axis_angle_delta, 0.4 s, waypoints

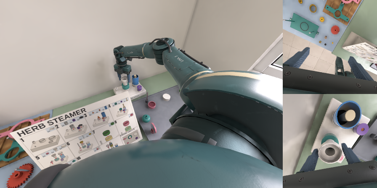R 602 -357 137, 0 0 -100, -90 -43 0, 65. L 438 367 433, 0 0 -100, 0 -100 0, 110. Base. Head -43 46. Camera 89 -55 577, 51 -47 -72, -68 -73 0

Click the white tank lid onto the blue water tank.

right position: -0.1 0.0 1.0; rotation: 0.65 -0.76 -0.01 0.6
left position: -0.1 0.0 0.1; rotation: -0.20 -0.98 -0.08 0.1
base: 0.0 0.0 0.0
